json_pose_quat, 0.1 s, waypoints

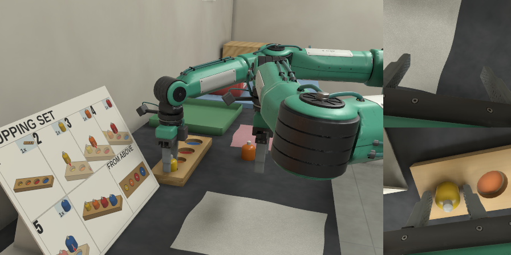R 703 111 42, 0 -1 -100, 0 -100 1, 48. L 449 173 122, 0 -1 -100, 1 -100 1, 110. Base. Camera 386 1045 478, 25 -91 -32, -96 -28 3
{"right": {"position": [0.703, 0.111, 0.042], "rotation": [0.005, 1.000, -0.002, -0.001], "gripper": 0.048}, "left": {"position": [0.449, 0.173, 0.122], "rotation": [0.005, 1.000, 0.004, 0.002], "gripper": 0.110}, "base": [0.000, 0.000, 0.000]}

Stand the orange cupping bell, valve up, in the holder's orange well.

{"right": {"position": [0.703, 0.111, 0.062], "rotation": [0.004, 1.000, -0.002, 0.000]}, "left": {"position": [0.450, 0.172, 0.122], "rotation": [0.000, 1.000, 0.000, -0.001]}}
